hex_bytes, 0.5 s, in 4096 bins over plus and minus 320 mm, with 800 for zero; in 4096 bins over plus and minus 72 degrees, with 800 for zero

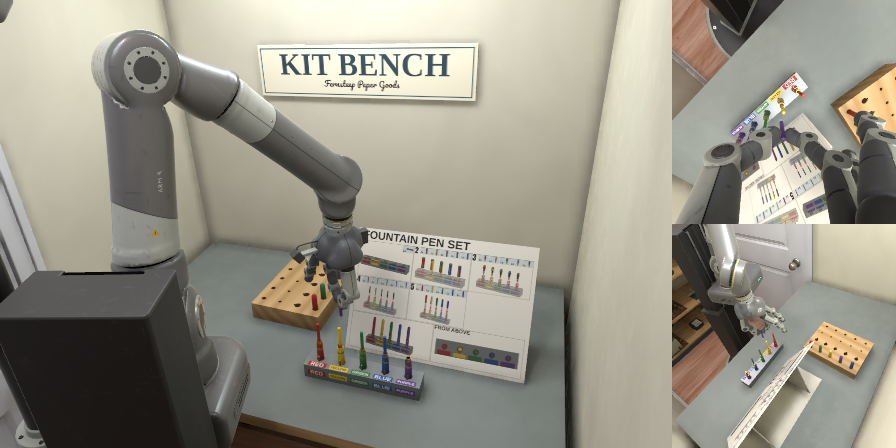R -34 652 937, -4 100 8, -42 -9 90, 2, tips 0 -15 176, 30 99 175, 0 10 178, -30 95 176. Base. Camera 875, -3 45 89, 100 6 0

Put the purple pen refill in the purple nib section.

6155F38338037FF7FBFFF800800800800800800800800800800800800800800800
